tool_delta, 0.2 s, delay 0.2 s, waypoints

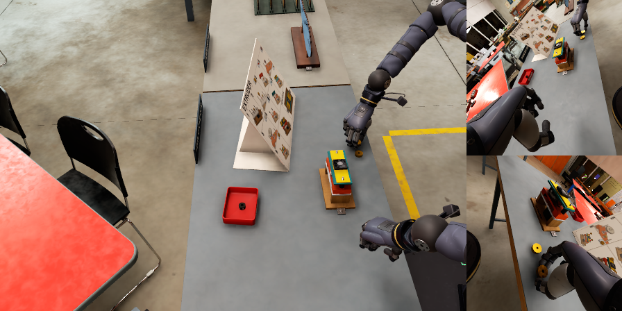R 364 1068 1132, 0 100 0, -71 0 -70, 26, tips 15 27 124, 24 68 125, 6 68 125, -10 40 66, -21 39 59. L 288 924 595, 0 100 0, 57 0 -82, 13, tips 17 -27 106, 17 -68 108, 7 -43 74, -10 -40 66, -21 -39 59. Base. Camera 1923, -5 70 71, 100 7 0

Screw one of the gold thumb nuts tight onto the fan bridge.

R500500500500500500492t500504501i500495501m500496500r500500501l500500500 L500499500500501498500t501500501i501500500m500500500r500500500l500500500 B500500500
